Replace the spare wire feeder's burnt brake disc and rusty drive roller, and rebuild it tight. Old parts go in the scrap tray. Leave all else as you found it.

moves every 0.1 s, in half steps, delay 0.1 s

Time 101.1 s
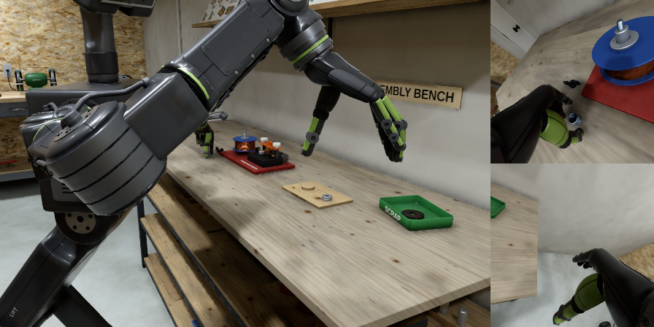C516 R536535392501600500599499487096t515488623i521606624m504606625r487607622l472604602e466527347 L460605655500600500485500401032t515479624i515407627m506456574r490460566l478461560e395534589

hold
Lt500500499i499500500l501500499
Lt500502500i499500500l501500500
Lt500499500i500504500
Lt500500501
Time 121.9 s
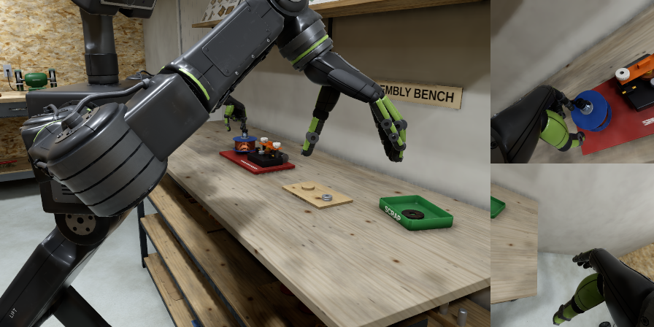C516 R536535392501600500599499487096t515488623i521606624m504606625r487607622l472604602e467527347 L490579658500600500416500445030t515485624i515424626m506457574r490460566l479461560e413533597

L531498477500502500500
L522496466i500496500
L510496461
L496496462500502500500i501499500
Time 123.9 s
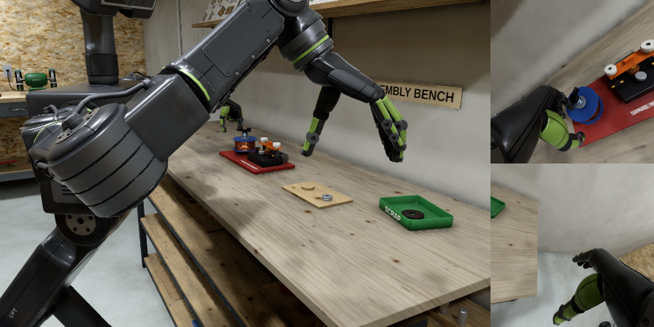C516 R536535392501600500599499487096t515488623i521606624m504606625r487607622l472604602e467527347 L485579655500600500414500449030t515486624i515425625m506457574r490460566l479461560e407534595

L531498519i499496500
L537498506i499495500
L538498493i500494500
L533498481502502501500
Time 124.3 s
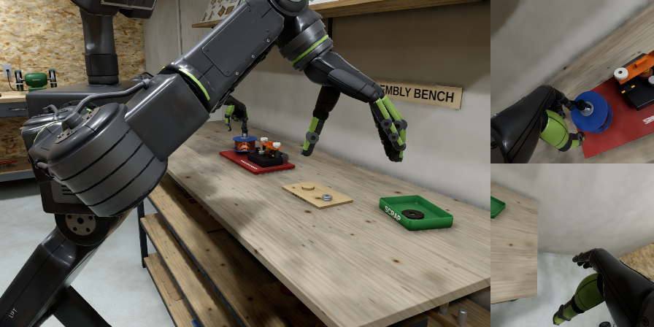C516 R536535392501600500599499487096t515488623i521606624m504606625r487607622l472604602e467527347 L491579658500600499413500450031t515485624i514424625m506457574r490460566l479461560e414534598

L526498470i500495500
L516496463
L503496460500502500500
L489498464i501500500
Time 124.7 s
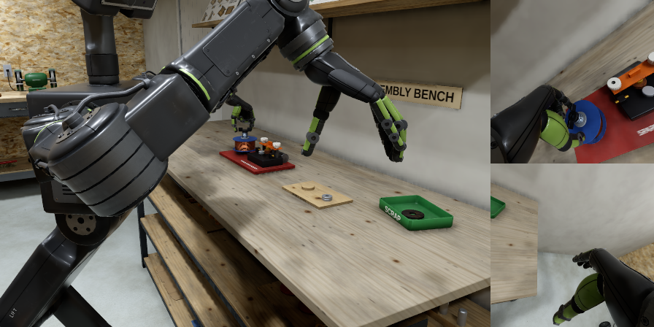C516 R537535392501600500599499487096t515488623i521606624m504606625r487607622l472604602e466527347 L496579652499600500413499451034t515485624i514417625m506457574r490460566l479461560e412533597

L478498467500502500500i502502500
L469498478i502504500
L462498488500502500500i501505500
L462498501498502499500i501506500
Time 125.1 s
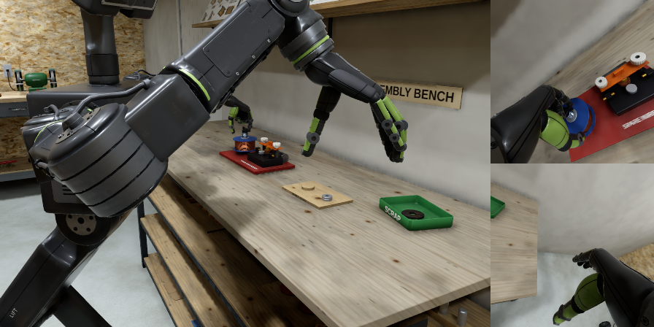C516 R537536391501600500599499487096t515488623i521606624m504606625r487607622l472604602e466527347 L491579647499600500412500452035t515486624i515416625m506457574r490460566l479461560e405532594

L465498512498502499500i500507500
L472498523500502500500
L480498533i499505500
L493498536500502500500
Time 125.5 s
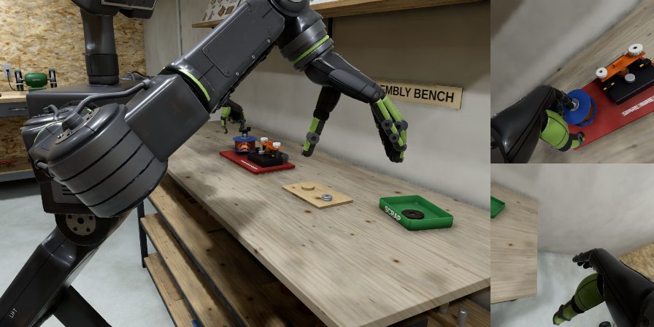C516 R536536392501600500599499487096t515488623i521606624m504606625r487607622l472604602e467527347 L485579650500600500412500453032t515486624i516422625m506457574r490460566l479461560e404534594

L507498535
L520498528i499499500
L531498522502500501500i499497500
L535498512502502501500i499496500
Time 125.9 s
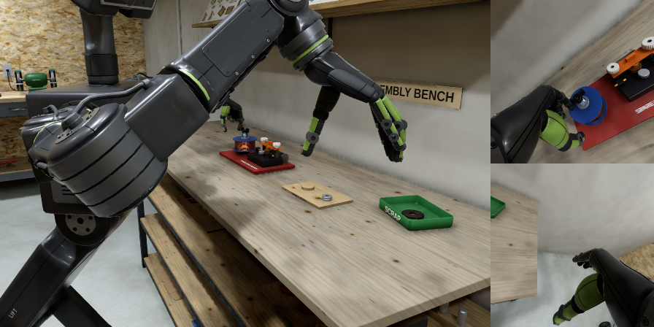C516 R536535392501600500599499487096t515488623i521606624m504606625r487607622l472604602e467527347 L487579657500600499411500454029t515486624i515426625m506457574r490460566l479461560e411535597

L538498499i499494500
L534498485i499494500
L526498473500502500500i500494500
L516498469
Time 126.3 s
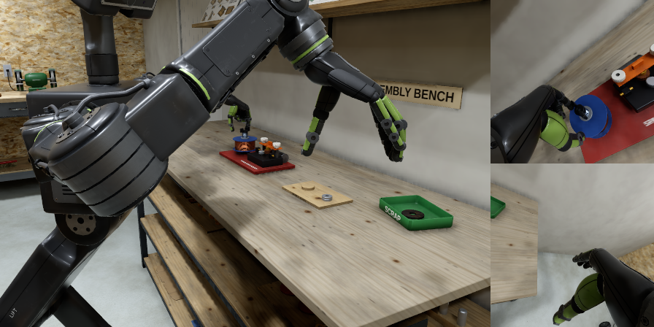C516 R537535392501600500599499487096t515488623i521606624m504606625r487607622l472604602e466527347 L494579657500600500411499455032t515485624i514422625m506457574r490460566l479461560e415534598

L508496473
L501496474
L496496478i501501501
L491498479i502502501
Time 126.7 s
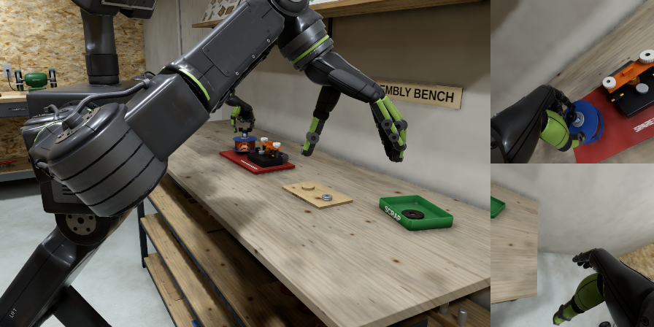C516 R537535392501600500599499487096t515488623i521606624m504606625r487607622l472604602e466527347 L495579652500600500410500456034t515485624i514417625m506457574r490460566l479461560e412534597

L490498481i502504500
L487498481i502506500
L483498483i502507500
L481498486i502509500
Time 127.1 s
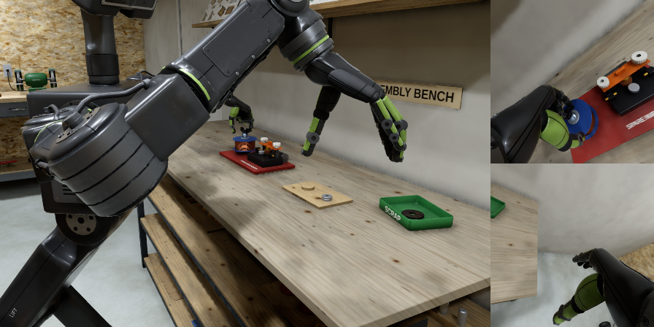C516 R537536392501600500599499487096t515488623i521606624m504606625r487607622l472604602e466527347 L493579649500600500410500455036t515486624i514414625m506457574r490460566l479461560e409533596

L477498490i503512500
L480498493i503514500
L486498495i502517499
Li502519499
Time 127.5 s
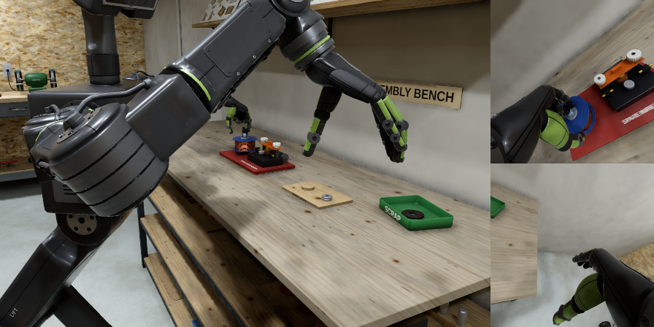C516 R537536392501600500599499487096t515488623i521606624m504606625r487607622l472604602e466527347 L491579648500600500410500456037t515486624i515411625m506457574r490460566l479461560e406533595

Li502521499
Li502522498
Li501524498
L484498497i501525498
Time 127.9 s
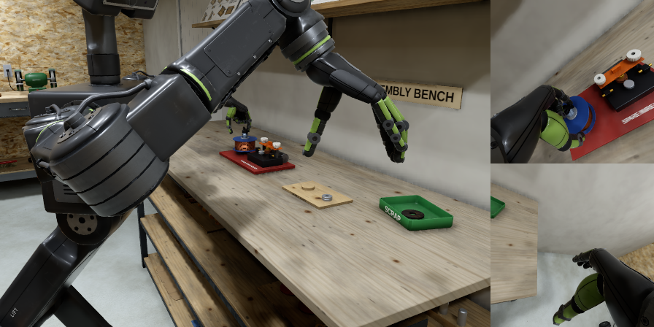C516 R537536392501600500599500487096t515488623i521606624m504606625r487607622l472604602e466527347 L491579648500600500410500456036t515486624i516413625m506457574r490460566l479461560e406533595

L477498499i502525497
L470498501i502526497e490508496
L469498505i502527496e488510495
L472498505i501528496
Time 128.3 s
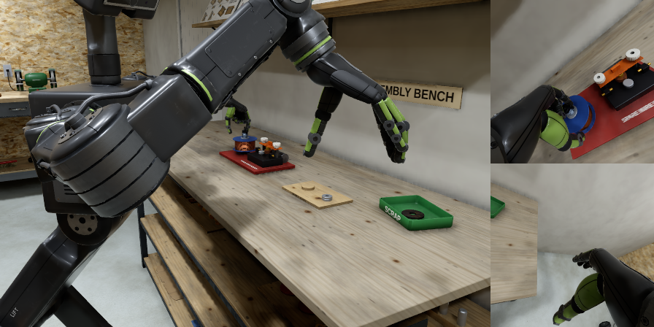C516 R537536391500600500599500487096t515488623i521606624m504606625r487607622l472604602e466527347 L490579648501600500410500457036t515486624i516414625m506457574r490460566l479461560e405534594

L475498505i500530495
Li500531495
Li500532495
Li501533494
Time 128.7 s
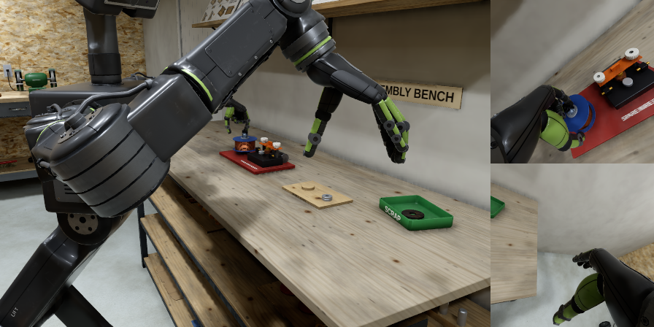C516 R537536391500600500599500487096t515488623i521606624m504606625r487607622l472604602e466527347 L490579648501600500410500457035t515486624i516414625m506457574r490460566l479461560e405535594

Li501534494
Li502534493
Li502535493
hold
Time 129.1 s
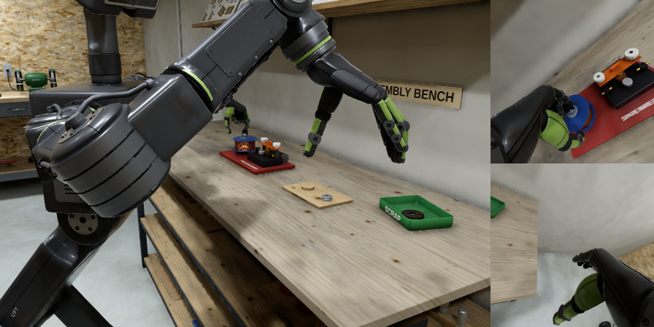C516 R537536392500600500599500487096t515488623i521606624m504606625r487607622l472604602e466527347 L490579648501600500409500458035t515486624i516416626m506457574r490460566l479461560e405535594

Li502535492
hold
hold
Li501535492
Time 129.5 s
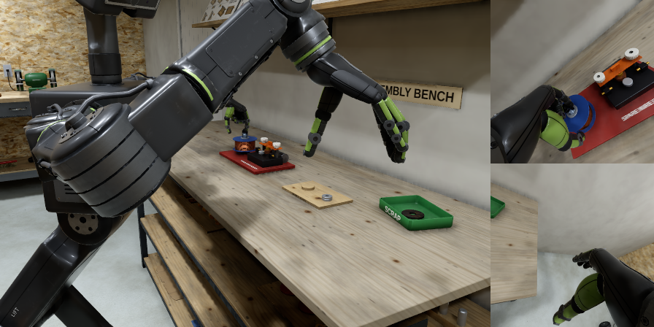C516 R537536392500600500599500487096t515488623i521606624m504606625r487607622l472604602e466527347 L490579648501600500409501458034t515485624i516417626m506457574r490460566l479461560e405535594

L476498503t500496500i499514498
L486498495i499504500
L497498492t500496500i500501500
L511498499t500501500i500502500
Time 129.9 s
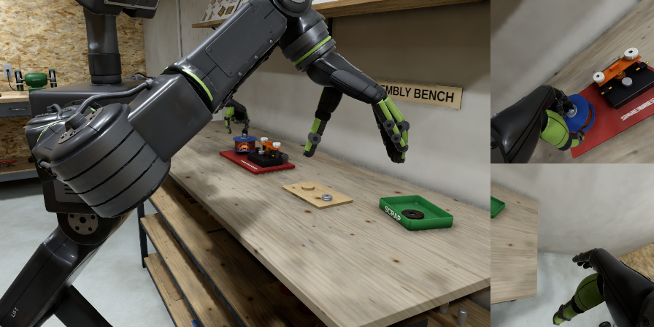C516 R537536392501600500599499488096t515488623i521606624m504606625r487607622l472604602e466527347 L489579647500600500410500457033t515482624i515412625m506457574r490460566l479461560e405534594

L522492506t500498500i500508500m500500499r500500499l500500499
L516464506t501493499i501511500m500500497r500500497l501500497
L510440501500502500500t501489498i501512499
L518442489501514498500t501489498i501511499m500500497r500500497l501500497
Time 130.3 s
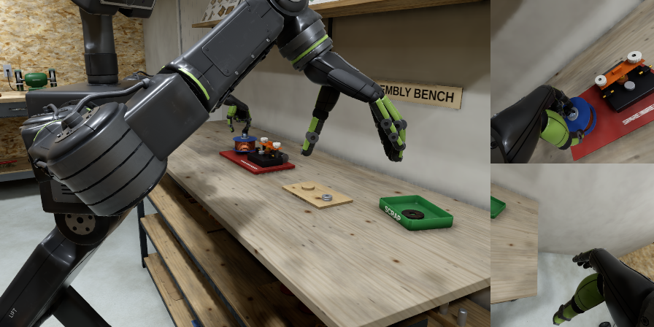C516 R537535392501600500599499488096t515488623i521606624m504606625r487607622l472604602e467527347 L492574648500600500410500456024t516478624i516422625m506457572r490460564l479461558e409533596

L530464478501528498500t499504501i499500500m500500502r500500503l500500502
L539490473500534500500t499502501i499502500m500500502r500500502l500500502
L542508473500536500500t499507502i499499501m500500503r500500502l500500503
L545514473500538500500r500500501
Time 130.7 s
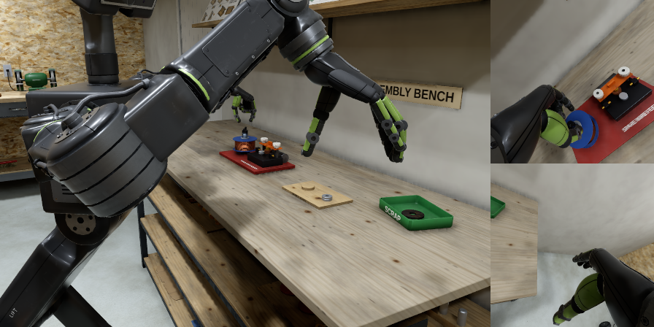C516 R536536392501600500599499487096t515488623i521606624m504606625r487607622l472604602e466527347 L499569644500600500403500475019t515476624i515427625m506457573r490460565l479461559e416534598

L542514473500538500500
L542514470500536500500
L541514472500536500500
L541518472500536500500
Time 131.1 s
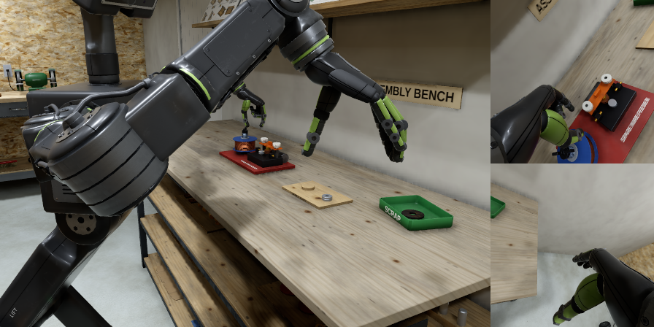C516 R537536392501600500599499487096t515488623i521606624m504606625r487607622l472604602e466527347 L509573638500600500400500503023t515479625i515426626m506457574r490460566l479461560e425536600

L537522476500532500500
L524530484500522500500
L511534491500510500500
L501520496
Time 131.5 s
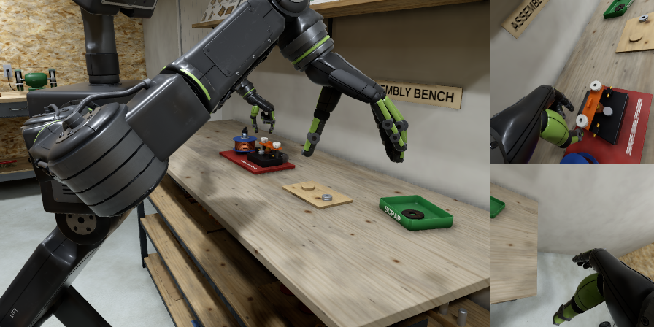C516 R537536392501600500599499487096t515488623i521606624m504606625r487607622l472604602e466527347 L516579634499600500403499523023t515479625i515426626m506457574r490460566l479461560e432537601

L497504497
L497498497501500498500
hold
L498496499
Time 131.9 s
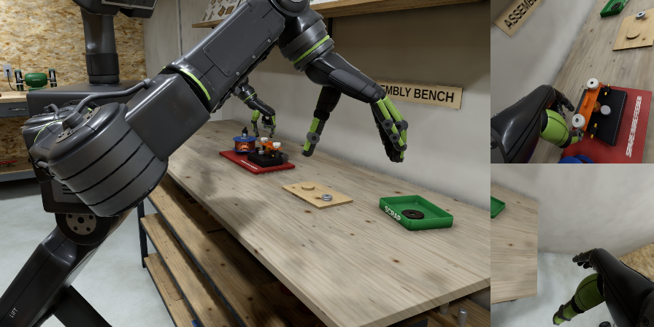C516 R537536392501600500599499487096t515488623i521606624m504606625r487607622l472604602e466527347 L516581634500600500403500524023t515479625i515426626m506457574r490460566l479461560e431537601

hold
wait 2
L497496500
hold
hold
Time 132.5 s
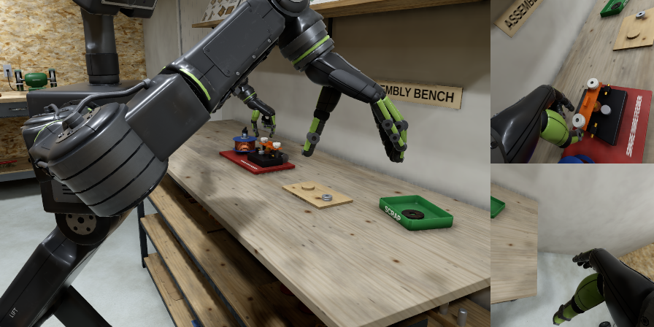C516 R537536392501600500599499487096t515488623i521606624m504606625r487607622l472604602e466527347 L516581634500600500403500523023t515479625i515426626m506457574r490460566l479461560e431537601

L500500497t500498500i500502500
L498514499t500495499i500505499l500500499
L498526499t501490498i501509498m500500498r500499498l500500498
L497520500t500499500i500501500m500499500r500499500l500499500
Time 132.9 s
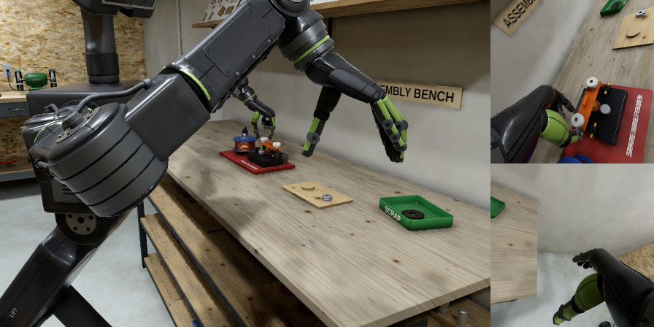C516 R537536392501600500599499487096t515488623i521606624m504606625r487607622l472604602e466527347 L516583634500600500403500524018t515476624i515430625m506457574r490460566l479461559e431537601

Lm500500501r500500501l500500501
L486498501t499504501
L476496506t500502500
L479496524
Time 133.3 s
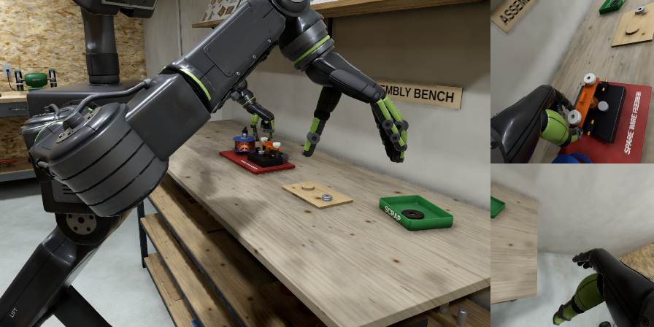C516 R537536392501600500599499487096t515488623i521606624m504606625r487607622l472604602e466527347 L514585635500600500403500524020t515476625i515425626m506457575r490460566l478461560e430537601

L493498539i500505500
L530498521i500509499
L559498487
L539496468i500501499
